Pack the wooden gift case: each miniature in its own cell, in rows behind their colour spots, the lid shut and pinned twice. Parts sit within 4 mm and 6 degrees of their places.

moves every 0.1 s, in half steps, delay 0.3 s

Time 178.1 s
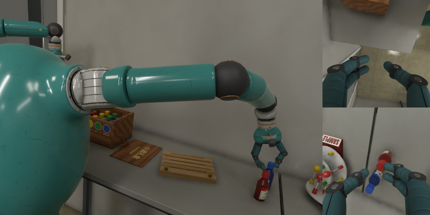C517 R611598436529596495406529516028t500477646i512522647m488522647e545520389 L375567545500600500469500405028t500523645i512478647m488478646e309516512

R498528501
R498534501
R500530500t500503500i500497500m500497500
R500526500t500505499i500497499m500497499
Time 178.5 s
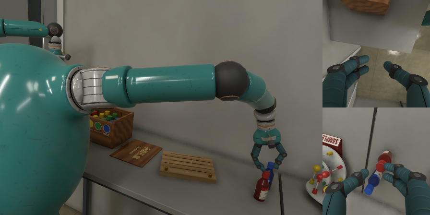C517 R611600436529596495406529516028t500477646i512522647m488522647e545520389 L375567545500600500469500405028t500523645i512478647m488478646e309516512

R500522500t500503500i500497500m500498500
R500514500t500505498i500496499m500496499
Rt500499500i500499500m500500501
Rt500499500
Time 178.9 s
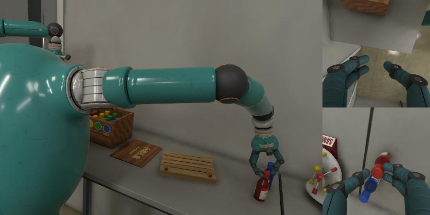C517 R611607436529596495406529516022t500480645i512520646m488519646e546523391 L375567545500600500469500405028t500523645i512478647m488478646e309516512

Rt500502501i500498501m500497501
Ri500497501m500495500
Rt500504500i500496500m500494499
Rt500502500i500495500m500498499
Rt500501500i500499500
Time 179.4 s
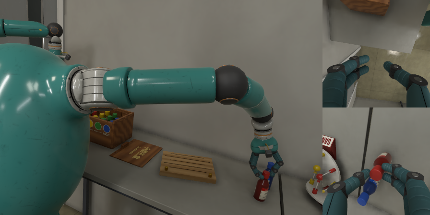C517 R611607437529596495406529516019t500481645i512518646m488518647e546523391 L375567545500600500469500405028t500523645i512478647m488478646e309516512

Rt500507498i500495498m500494498
Rt500512495i500492497m500490497
Rt500512495
R500496500i500491497
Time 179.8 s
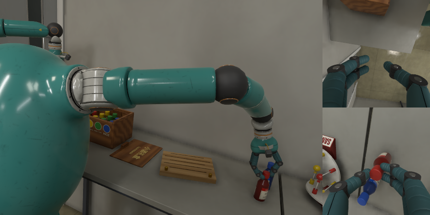C517 R611607437529596495406529516016t500483646i512516647m488516647e546523391 L375567545500600500469500405028t500523645i512478647m488478646e309516512

R498480501m500491497
R493462504500498500500
R470446518500490500500m500491497
R443440536500480500500
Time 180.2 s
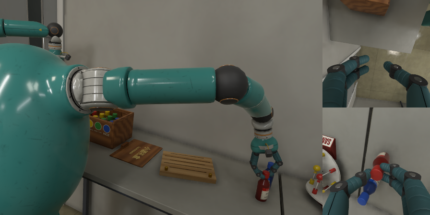C517 R611607436529596495406529516012t500485645i512515647m488514647e546523391 L375567545500600500469500405028t500523645i512478647m488478646e309516512

R422448550498474501500t500511496i500490496m500490496
R414464556498472501500t500513495i500489496m500489496
R410474559499470502500t500514494i500487495m500487495
R408478558499470502500
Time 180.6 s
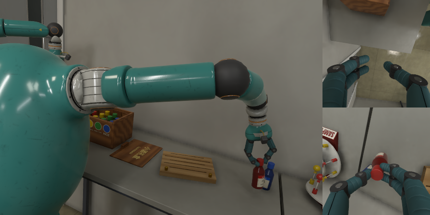C517 R603595442529596498405529506012t500485645i512515647m488514647e544519386 L375567545500600500469500405028t500523645i512478647m488478646e309516512

R408478558499470502500
R408478560499470502500
R408478560499468502500e502492522
R408478560499468502500e501490529
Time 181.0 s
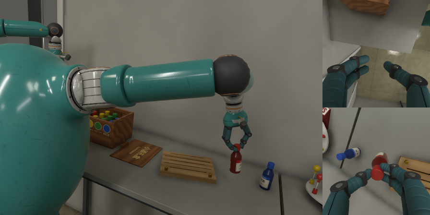C517 R581589456528596504406529482011t500486645i512515646m488514647e543516384 L375567545500600500469500405028t500523645i512478647m488478646e309516512

R408478560499470502500e504492536
R408482558497470503500e506496544
R408476560498470501500
R408476558500470500500
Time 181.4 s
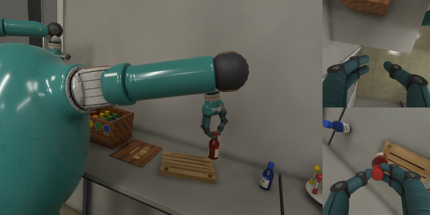C517 R561585468526596509412527460011t500486645i512514646m488514647e544515390 L375567545500600500469500405028t500523645i512478647m488478646e309516512

R406478558499470502500
R408476560499468502500
R408478560499468502500
R408478560499470502500e491488573
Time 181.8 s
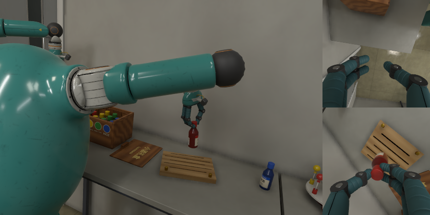C517 R544581479523596513422527444011t500486645i512514646m488514647e544514398 L375567545500600500469500405028t500523645i512478647m488478646e309516512

R406478558499470502500e485486576
R408476558499470502500e481486576
R408478558499468502500e476488579
R408478560500468500500
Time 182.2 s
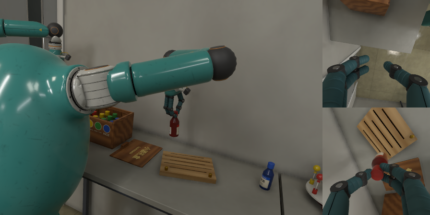C517 R524576492519597516436525427011t500486645i512514646m488514647e544512413 L375567545500600500469500405028t500523645i512478647m488478646e309516512

R408478558500470500500
R408476558499470502500
R408476558499470502500
R408478558499470502500e449490574
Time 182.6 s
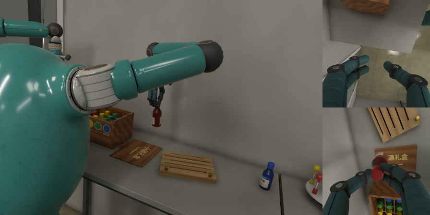C517 R502571506514597519457523413011t500486645i512514646m488514647e537510434 L375567545500600500469500405028t500523645i512478647m488478646e309516512

R408478560501468502500e444490571
R408478558501468502500e440492570
R408480558498470501500e438498568
R410476557498470501500e430498564
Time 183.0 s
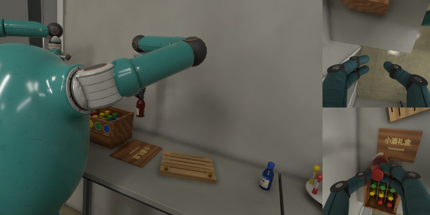C517 R484567517508598520475522406011t500486645i512514646m488514647e529509447 L375567545500600500469500405028t500523645i512478647m488478646e309516512

R408476558501470502500e427498559
R408476558501468502500e421500554
R410482557499468502500e417504553
R410478557501470502500
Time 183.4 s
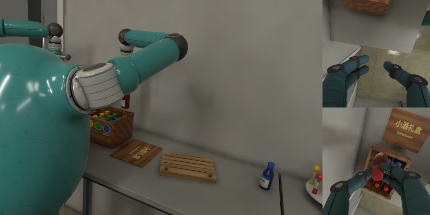C517 R465562530503598520497520402011t500486645i512514646m488514647e515508462 L375567545500600500469500405028t500523645i512478647m488478646e309516512

R410488557500470500500
R413496554500470500500
R431526543500478500500
R454554531501486502500
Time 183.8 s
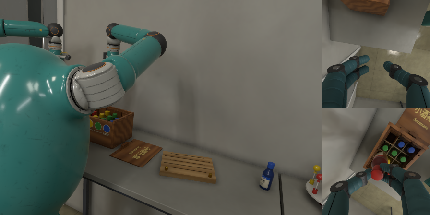C517 R443558544496598519523519405011t500486645i512514646m488514647e491509476 L375567545500600500469500405028t500523645i512478647m488478646e309516512

R480558518501492502500e482528511
R495542505e499516504
R500520500502500499500
hold
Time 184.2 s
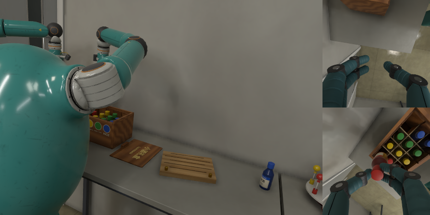C517 R431567551493598517534519408011t500486645i512514646m488514647e479516481 L375567545500600500469500405028t500523645i512478647m488478646e309516512

hold
hold
R502514501496500499500
R503532503493500498500
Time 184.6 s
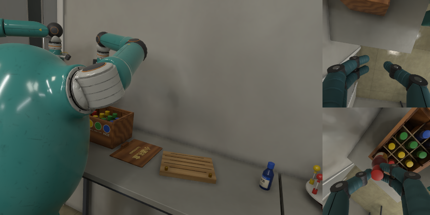C517 R431569551493598518534519408011t500486645i512514646m488514647e479517481 L375567545500600500469500405028t500523645i512478647m488478646e309516512

R501548504494500500500
R499552504
R498560501500500500500
R500564500
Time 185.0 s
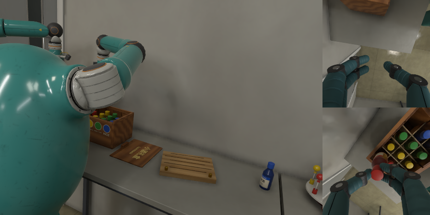C517 R432575552494599515535516407011t500486645i512514646m488514647e477520482 L375567545500600500469500405028t500523645i512478647m488478646e309516512

R500574500e501536504
R501582502e499538504
R500574500
R500562500
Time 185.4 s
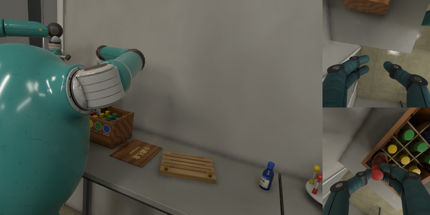C517 R432587552494599514535516407011t500486645i512514646m488514647e478526483 L375567545500600500469500405028t500523645i512478647m488478646e309516512

R500540500t500513495i500486494
R500528500
R500516500
hold
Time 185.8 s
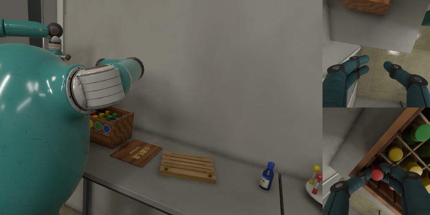C517 R432603552494599514534516407011t500486644i512514646m488514647e478535484 L375567545500600500469500405028t500523645i512478647m488478646e309516512

hold
Rt500509496i500489495m500490496
Rt500503499i500496499m500497499
Rt500499500i500501500m500501500
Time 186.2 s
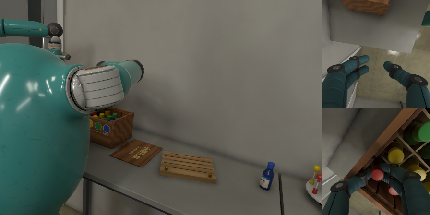C517 R432605552494599515534516408011t500486644i512515646m488514647e478536483 L375567545500600500469500405028t500523645i512478647m488478646e309516512

Rt500497500i500502500m500502500
Ri500502499m500502499
hold
R499502502t500496501
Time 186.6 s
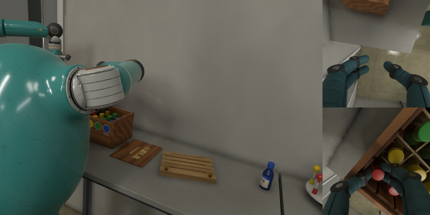C517 R432605552494599515534517408013t500486644i512517647m488517647e478536483 L375567545500600500469500405028t500523645i512478647m488478646e309516512

R499488502t500495502i500499500
R499468502m500499500
R499440502t500495501
R500428500t500496501
R500440500t500499500m500501500e497462497
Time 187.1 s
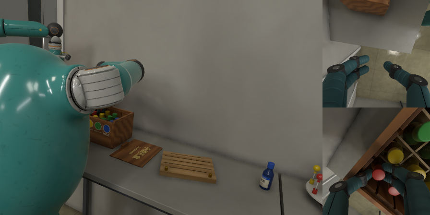C517 R432604552494599515534516407016t500485644i512519646m488518646e478536483 L375567545500600500469500405028t500523645i512478647m488478646e309516512

R500460500m500501500
R500480500
hold
hold
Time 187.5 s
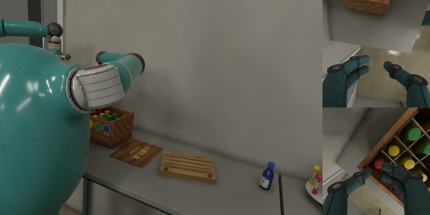C517 R431591552494599515535516408020t500481645i512518647m488517646e478529483 L375567545500600500469500405028t500523645i512478647m488478646e309516512

hold
B502499500
B508496502
B512494503
B509495502
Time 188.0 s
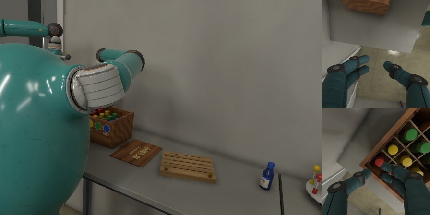C517 R431589552494599514534516407020t500481645i512518647m488518647e478527483 L375567545500600500469500405028t500523645i512478647m488478646e309516512

hold
hold
hold
hold
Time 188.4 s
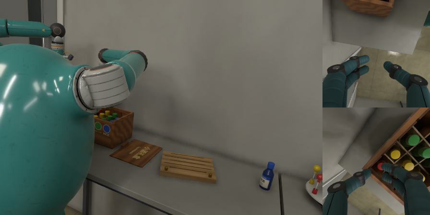C517 R434589555494599514535516408020t500481645i512518647m488518647e481527486 L378567548500600500469500405028t500523645i512478647m488478646e311516514

hold
hold
hold
hold
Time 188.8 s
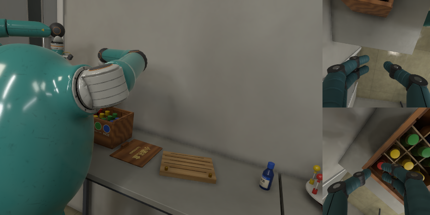C517 R434589554494599515535516408020t500481645i512518647m488518647e481527486 L377567547500600500469500405028t500523645i512478647m488478646e311516514

hold
R518502491500504500500t500497500i500503500m500503500
R538502480500510500500t500496500i500504500m500504500
R566500468502518499500i500504500
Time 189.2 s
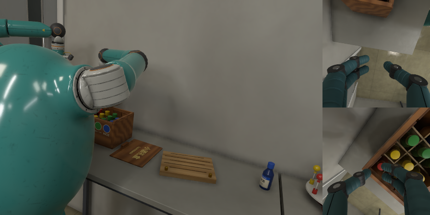C517 R434589554494599515535516408020t500481645i512518647m488518647e481527486 L377567547500600500469500405028t500523645i512478647m488478646e311516514

R584500457502524499500
R595502452502526499500e598480462
R595502450501526498500e590478458
R596502450501526498500e585482453
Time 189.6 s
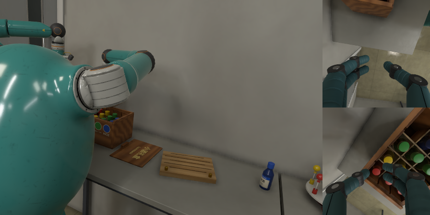C517 R444589549496599516526517405027t500478645i512521647m488522647e496525482 L377567548500600500469500405028t500523645i512478647m488478646e311516514

R596504450499526498500e581488448
R598502449500528500500e576488443
R598504449500528500500
R596502450501526498500
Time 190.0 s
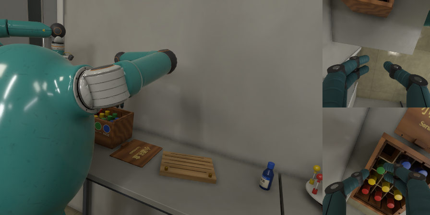C517 R465590539500598518507518402027t500477645i512522647m488522647e515521471 L377567548500600500469500405028t500523645i512478647m488478646e311516514

R596502450501526498500
R596502450501526498500e555490432
R598502449501526498500e550490431
R596502450499526498500e544492431
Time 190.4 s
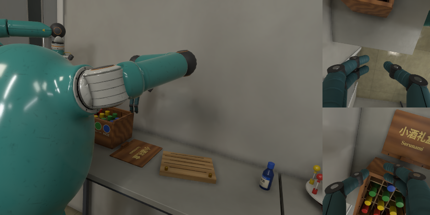C517 R485590528505598519488519403027t500477645i512522647m488522647e530520458 L378567547500600500469500405028t500523645i512478647m488478646e311516514

R598506449500528500500e539496430
R599500451502528499500
R596504450501526498500
R596502450501526498500
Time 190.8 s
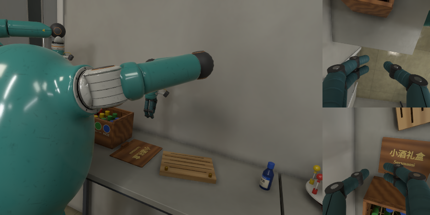C517 R506591517509598518469520407027t500477645i512522647m488522647e540518442 L378567547500600500469500405028t500523645i512478647m488478646e311515514

R596502450501528498500
R598502449501528498500
R598502447501526498500
R598502449501526498500e509494440
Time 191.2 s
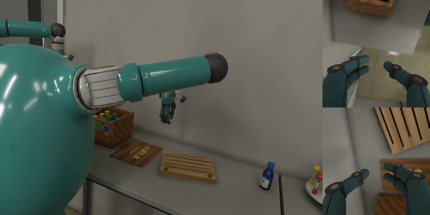C517 R525591507513597518453522414027t500477645i512522647m488522647e545518430 L378567547500600500469500405028t500523645i512478647m488478646e311516514

R596502450501526498500e505492447
R596502450501526498500
R598502447501528498500
R596502448502528499500
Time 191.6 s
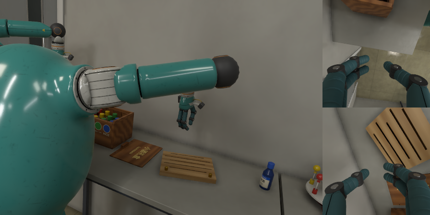C517 R546592496518597516437524426027t500477645i512522647m488522647e548518416 L378567547500600500469500405028t500523645i512478647m488478646e311516514

R596502450502526499500
R596502450501526498500
R596502450501526498500
R596502450501526498500
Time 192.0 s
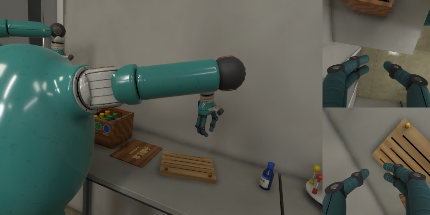C517 R569592484522597513422525442027t500477645i512522647m488522647e549518404 L378567547500600500469500405028t500523645i512478647m488478646e311516514

R596502450501528498500e500502494
R596502448503528497500e499498496
R596502450503526497500
R596500450501526498500
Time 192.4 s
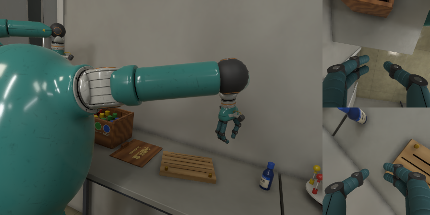C517 R590593473525596509413527459027t500477645i512522647m488522647e549519401 L378567547500600500469500405028t500523645i512478647m488478646e311516514

R595506450499526498500
R587504454501524498500
R576506459501522498500
R549516475501514498500
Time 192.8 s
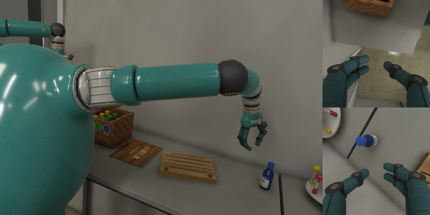C517 R611593462528596505407528477027t500477645i512522647m488522647e550522403 L378567547500600500469500405028t500523645i512478647m488478646e311515514

R524524488501506498500
R507518496499502498500
hold
hold
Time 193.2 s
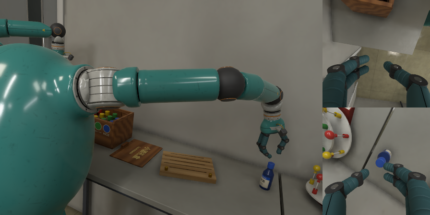C517 R624595456529596503405529490028t500477645i512522647m488522647e550526408 L378567547500600500469500405028t500523645i512478647m488478646e311515514

hold
R500514500
R498530501
R498536501501500502500
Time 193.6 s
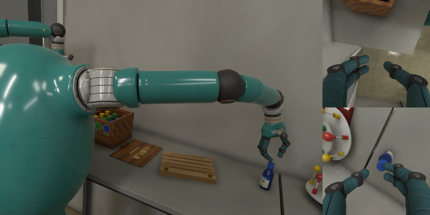C517 R625597455530595502405530490028t500477645i512522647m488522647e550527408 L378567548500600500469500405028t500523645i512478647m488478646e311515514

R501532502t500503500i500497500m500497500
R501528502t500503499i500497499m500497499
R498524501t500502500i500497500m500497500
R499514498t500504499i500496499m500496499
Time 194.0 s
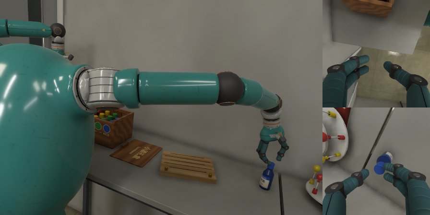C517 R625602455529596502405529490028t500477645i512522647m488522647e551529409 L378567548500600500469500405028t500523645i512478647m488478646e311515514

R500506500t500500501i500500501m500499501
Rt500504499i500496499m500496499
Rt500501501i500498501m500498501
Rt500504500i500495500m500495500
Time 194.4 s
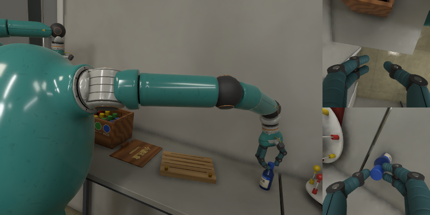C517 R625607455529596502405529490022t500480645i512519646m488519646e551532410 L378567547500600500469500405028t500523645i512478647m488478646e311515514

Rt500503501
Rt500499500i500499500m500499500
Rt500505498i500496498m500496498
Rt500512495i500491497m500492497
R500496500t500516493i500489495m500489495
R498480501
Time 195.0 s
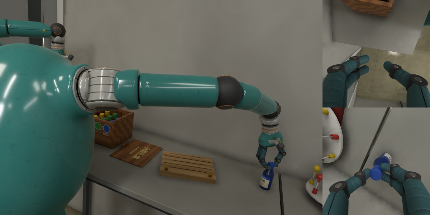C517 R625607455529596503405529490016t500482646i512516647m488516647e551532410 L377567548500600500469500405028t500523645i512478647m488478646e311515514

R493462504t500514494i500488496m500488496e497472490
R471446516
R444442529500498500500
R424448541501496502500i500488495m500488495
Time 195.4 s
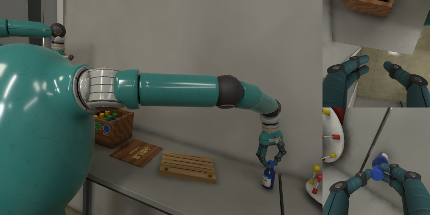C517 R624603456529596503405529490012t500486644i512514646m488515646e551529409 L378567548500600500469500405028t500523645i512478647m488478646e311515514

R413466546
R407478549499496502500
R405480550501494502500
R405480550501496502500
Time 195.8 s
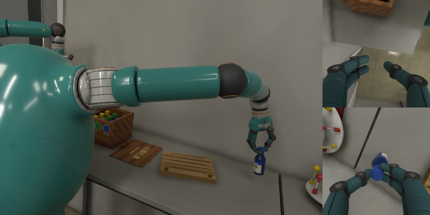C517 R609593463528596503405529489011t500486644i512514646m488514646e550521403 L377567547500600500469500405028t500523645i512478647m488478646e311516514

R405482550499496504500e497486511
R405482550499496504500e497484519
R405482550499496502500e497488521
R405482550499496502500e497490530
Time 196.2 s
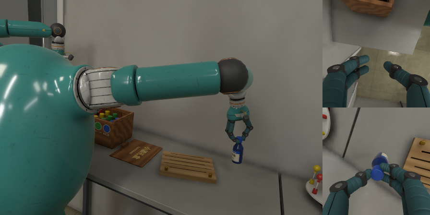C517 R591590472528596504405528486011t500486644i512514646m488514646e549519402 L378567547500600500469500405028t500523645i512478647m488478646e311516514

R405478550501494502500
R405480550501494504500
R404484550
R404482550499496502500
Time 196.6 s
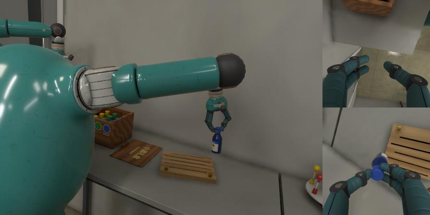C517 R571586483526596504405526482011t500486644i512514646m488514646e548516407 L378567548500600500469500405028t500523645i512478647m488478646e311516514

R405480550499496502500
R405480550501496502500e485486560
R403480548501494502500e481484563
R403480548501494504500e478488566
